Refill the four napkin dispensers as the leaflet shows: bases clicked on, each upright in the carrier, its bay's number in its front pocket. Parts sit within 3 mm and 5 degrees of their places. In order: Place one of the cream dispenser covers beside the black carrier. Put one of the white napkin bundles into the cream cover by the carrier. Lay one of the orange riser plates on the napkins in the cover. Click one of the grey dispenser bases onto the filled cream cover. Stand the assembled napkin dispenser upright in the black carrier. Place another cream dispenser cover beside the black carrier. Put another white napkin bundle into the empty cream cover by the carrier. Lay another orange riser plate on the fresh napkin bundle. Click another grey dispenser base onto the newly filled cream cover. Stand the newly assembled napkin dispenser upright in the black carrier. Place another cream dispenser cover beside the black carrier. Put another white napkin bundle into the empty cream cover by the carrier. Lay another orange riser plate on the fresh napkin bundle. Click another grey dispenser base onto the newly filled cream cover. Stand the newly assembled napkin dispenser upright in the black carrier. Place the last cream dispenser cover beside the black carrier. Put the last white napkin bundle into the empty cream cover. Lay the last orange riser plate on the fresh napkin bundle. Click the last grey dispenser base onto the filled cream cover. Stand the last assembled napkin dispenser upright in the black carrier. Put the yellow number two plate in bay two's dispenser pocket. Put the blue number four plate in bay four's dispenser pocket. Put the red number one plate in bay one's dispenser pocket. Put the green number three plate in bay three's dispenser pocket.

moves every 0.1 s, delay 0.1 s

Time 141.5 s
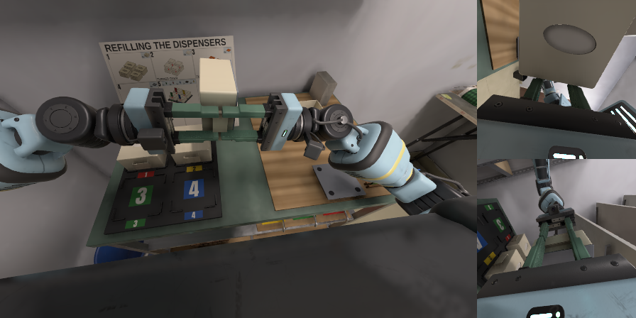C555 R493552307401488490512401501047e610588279 L492552306599512511512401502046e371551261 E492555

hold
R500499499500499500517
hold
hold
hold
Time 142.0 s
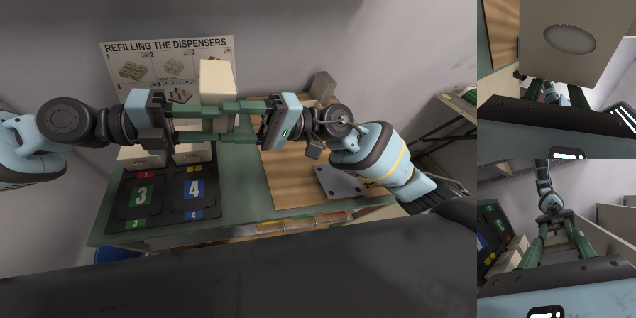C555 R493552307401488489511401502064e610588279 L492552306599512511512401503046e371551261 E492555

R505501500
R515503500
R526506504501500498460 L500494499
R534509509501500494460 L500485499500500501500
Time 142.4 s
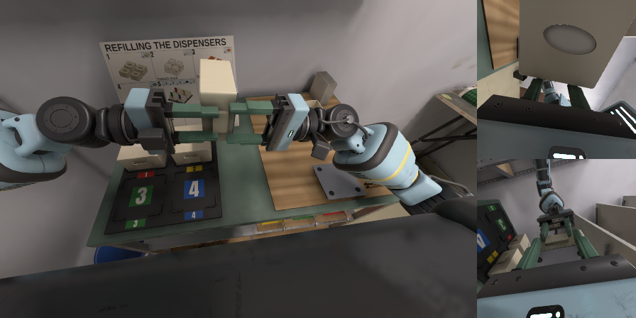C555 R497553307401489489511401501064e612588277 L492552306599513511512401503046e371551261 E492555

R536515520502500486460 L498484497500500505500
R534523533503500476469e521462508 L495491494500500511500
R532527543504500469500e511457520 L487510489498500519500
R533529549505500466500e501460525 L476533484497500529500
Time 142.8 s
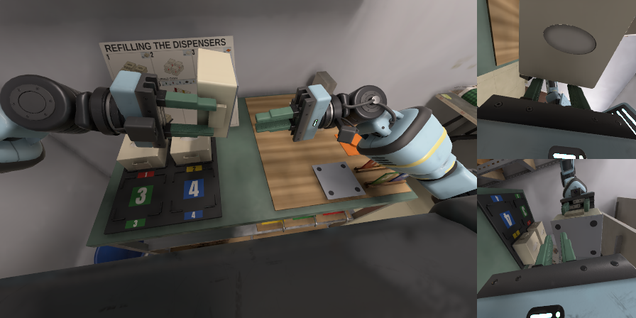C555 R512560317402515489485401498014e621579274 L490548304596524511524403503046e370542260 E492555

R533530549505500465500 L464547479496500535500
R534529550505500464500 L455548478495500538500
R536529550505500464500 L447544477495500538500e497474483
R536528550505500464500 L442537476495500537500e497478483
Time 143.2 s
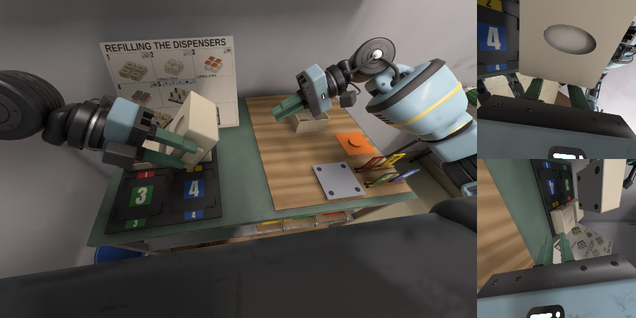C555 R528573338422562491439421493014e619564286 L473567295571570508569428509046e367525254 E492555

R536528550505500464500 L438529475496500536500e497483483
R536526550506500464500 L436522475496500535500e497487484
R537526549506500465500 L437521478496500533500e496497488
R535523547506500467500 L443523483496501529500e497505495
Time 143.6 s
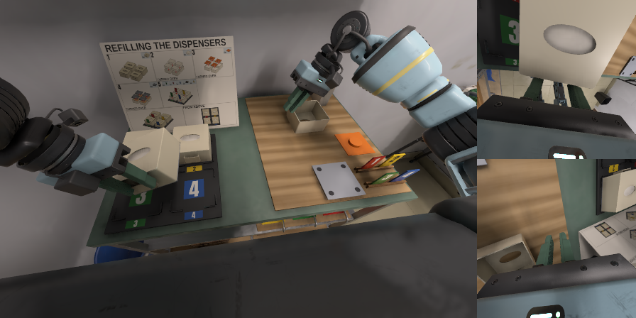C555 R545584359463593495408463489014e607554298 L446579286527596503595473513046e365518246 E492555

R529518539505500472500 L457530487496501522500e496511500
R521512528503500479500 L474539488498501513500e498515503
R512508516502500488500 L489541490499500506500e498515505
R504504506502499495500 L497532495
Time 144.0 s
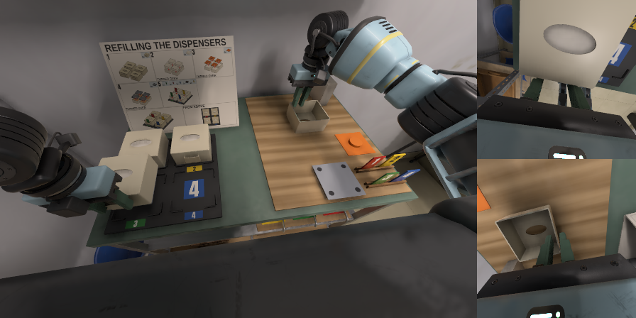C555 R557591373498600499401497489014e593547305 L431593280500600499599500513046e364522245 E492555

L500519498
R499501500
hold
R499500500
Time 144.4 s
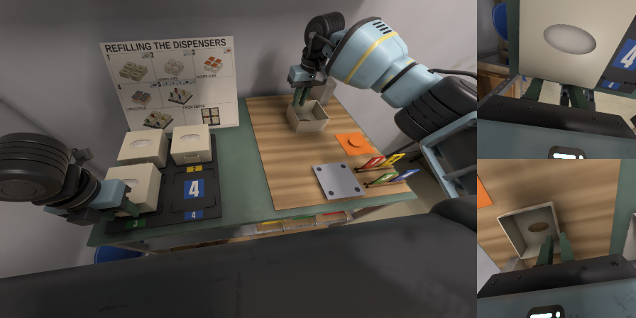C555 R557591374500600500401500488014e592546306 L430601280499600499599501513046e363526246 E492555

hold
hold
hold
L500500500
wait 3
R499511500500501500500 L501505500501501501500
R498520500 L501510500502501501500
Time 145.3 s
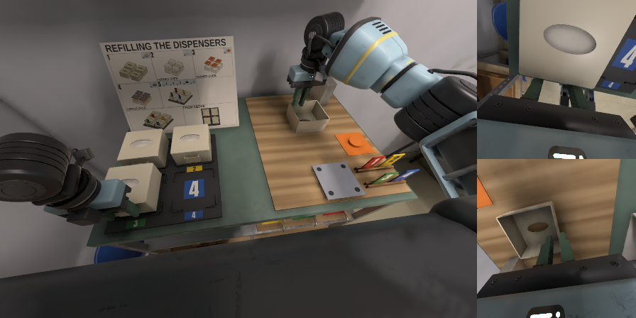C555 R557591374500600500401500488014e592547306 L430601280500600499599501513046e363526246 E492555

R499523500499501500500 L501510501
R500519500 L500507501500500500516
R500514500 L500504500500500500500
R500509500500500500486 L500500500
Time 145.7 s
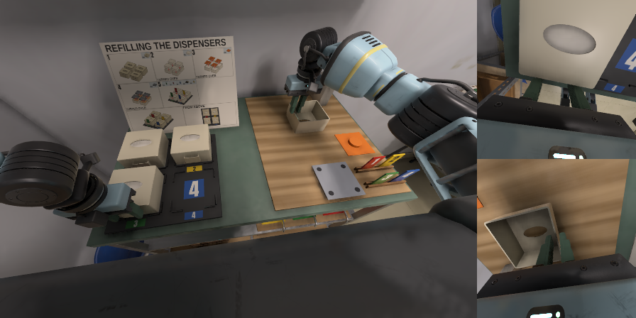C555 R556600374500600499401500490014e591550306 L430605280499600500599501512055e364527248 E492555

L500490499
R499500500 L500481498
R498492498500502500500 L500473498
R496485496500506500500 L500470501500500500460e500487493
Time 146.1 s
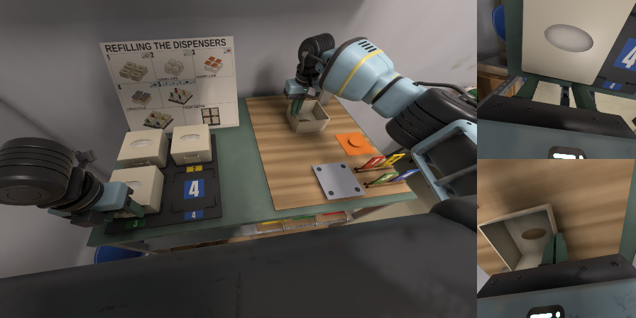C555 R556602374500600499401500490002e591551306 L430601279499600501599501512062e363526247 E492555

R488483488501515500500 L498478512500500500460e504486500
R480486480501525500500 L496490524499500500460
R473489474500533500500 L494498533499500500462
R469490471499537500500 L493501537
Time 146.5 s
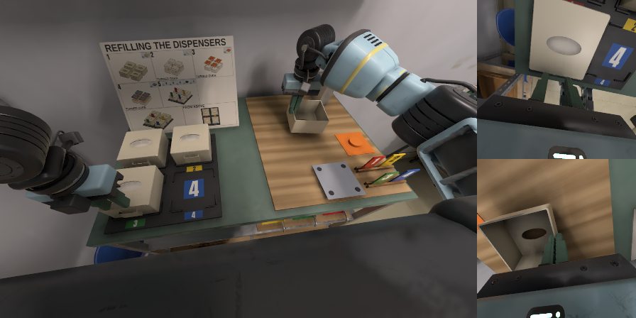C555 R551596369500600500401500512002e593550305 L430591284499600500599501512024e364521247 E492555

R467491468499540500500 L494506529
R466491467500542500500 L497512518500500500500
R465491467500542500500 L499515508
R465490466499542500500 L499515503
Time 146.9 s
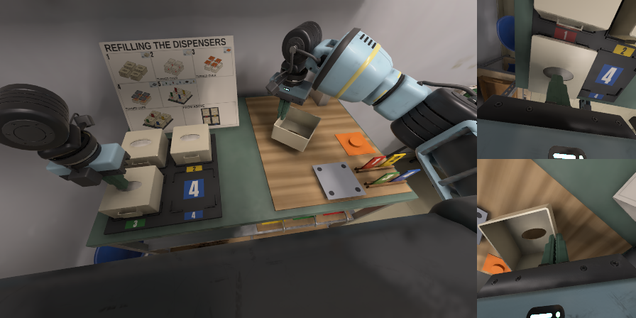C555 R537592356500600500423500564002e593551305 L428594296499600499599501512000e367522252 E492555

R466490467499542500500 L499512501
R466490467500542500500 L500508500
R466491467500543500500 L500506500
R466491468500542500500
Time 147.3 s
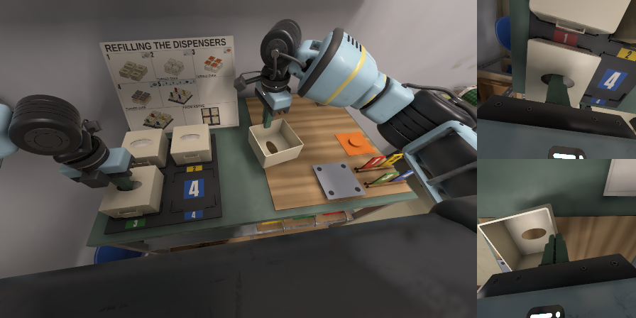C555 R522587342500600500476500597002e587553307 L428598297499600500599501512000e367524254 E492555

R465491468500543501500e478495505 L500504500
R465490468500542501500e481480506 L501503500
R465490467499542500500e481465506 L503503500
R465491466499544500500e478461505 L504503500
